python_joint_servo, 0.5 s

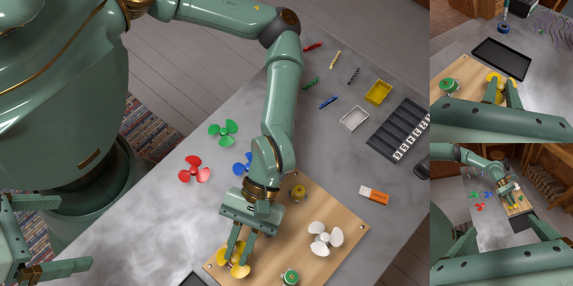R joints 71 48 -17 143 -117 109 -33, 372 -129 308, 31 68 -67, 95 -21 23, 110. L joints 69 44 -71 106 -111 48 -31, 539 57 71, 27 -74 -62, -94 -35 0, 19. Torso joints 241. Camera 652 -111 935, -32 33 -89, 73 69 -1
right.servo_j([1.237, 0.833, -0.304, 2.498, -2.037, 1.911, -0.581])
right.gripper.move(0.110)
left.servo_j([1.210, 0.774, -1.232, 1.857, -1.945, 0.842, -0.543])
left.gripper.move(0.019)
torso.move(0.241)

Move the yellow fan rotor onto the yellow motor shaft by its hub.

right.servo_j([1.235, 0.834, -0.303, 2.500, -2.036, 1.911, -0.581])
left.servo_j([1.242, 0.787, -1.215, 1.885, -1.939, 0.872, -0.525])
left.gripper.move(0.000)
